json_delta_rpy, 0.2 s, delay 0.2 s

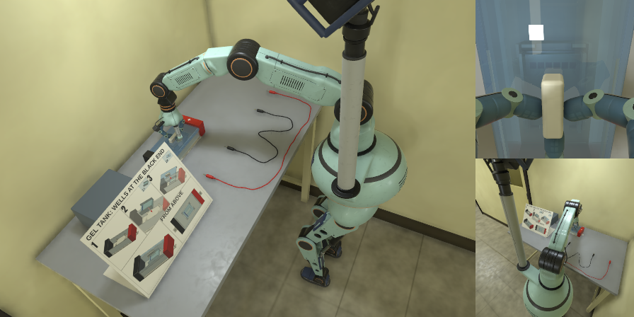R 636 192 56, -1 6 -100, 88 -48 -4, 19, tips 0 -18 132, 13 8 132, -17 9 132. Base. Camera -200 946 1078, 39 -55 -74, -86 -49 -9

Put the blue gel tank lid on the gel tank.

{"arm": {"position": {"x": 0.1, "y": -1.0, "z": 3.1}, "grip": 0.17, "thumb": {"thumb_x": 0.0, "thumb_y": -4.2, "thumb_z": 1.0}, "index": {"index_x": 5.0, "index_y": 4.0, "index_z": 1.1}, "middle": {"middle_x": -4.2, "middle_y": 2.8, "middle_z": 0.1}}}
